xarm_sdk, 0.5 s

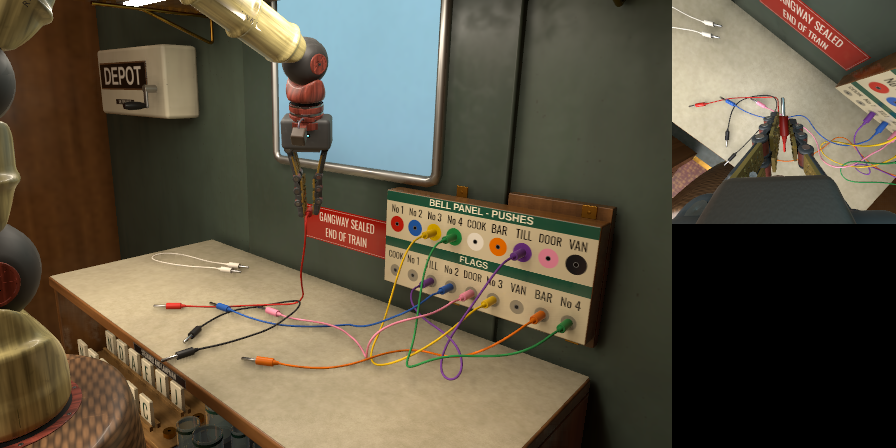R 557 228 261, 10 19 -98, 86 -51 0, 14. Base. Camera 156 -710 486, 43 87 -25, 90 -44 1
arm.set_servo_cartesian([557.3, 227.9, 260.7, -179.7, -12.3, 59.3])
arm.set_gripper_position(89)
base.move(0.0, 0.0, 0.0)

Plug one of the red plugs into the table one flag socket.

arm.set_servo_cartesian([649.8, 148.6, 268.4, -180.2, -12.3, 28.2])
arm.set_gripper_position(0)
base.move(-0.1, 0.0, 0.0)
